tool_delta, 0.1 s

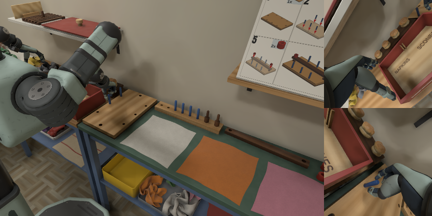R -266 623 969, 1 100 0, 32 0 95, 15, tips 13 20 104, 13 59 106, 6 36 60, -8 34 54. L -649 486 1055, 0 100 0, -55 0 -84, 81, tips 13 10 103, 18 -89 104, 3 -89 105, -11 -90 102. Base. Camera 694, 1 58 81, 100 -2 0

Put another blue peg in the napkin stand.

R500500500500500500501t500500500i500500500m499501502r500500501
